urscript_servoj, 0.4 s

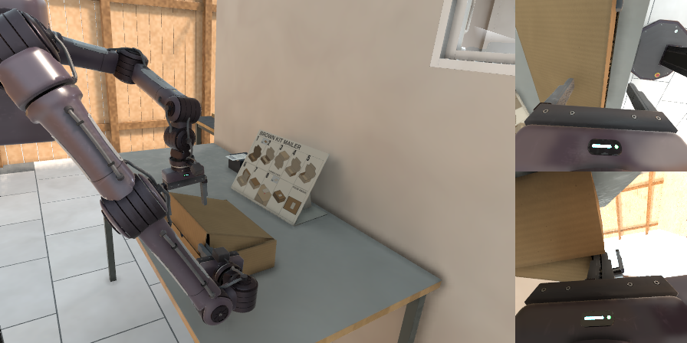R joints 30 22 -89 22 57 91 -88, 433 -139 919, 0 100 0, -100 0 9, 2. L joints 79 11 -105 88 -71 -16 76, 440 -3 986, 9 0 -100, -100 0 -9, 100. Torso joints 918. Base. Camera 77 -923 1461, 52 78 -34, 85 -53 6
servoj([0.5220, 0.3923, -1.5563, 0.3801, 0.9953, 1.5922, -1.5327]) # right
rq_move(250) # right
servoj([1.3781, 0.2002, -1.8305, 1.5394, -1.2455, -0.2734, 1.3337]) # left
rq_move(24) # left
set_torso([0.918])
set_base([0.000, 0.000, 0.0000])

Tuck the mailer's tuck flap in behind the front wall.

servoj([0.5155, 0.3597, -1.5232, 0.3239, 0.9215, 1.6321, -1.6461]) # right
rq_move(255) # right
servoj([1.3570, 0.1942, -1.8291, 1.5177, -1.2516, -0.2420, 1.3208]) # left
set_base([0.000, 0.000, 0.0003])
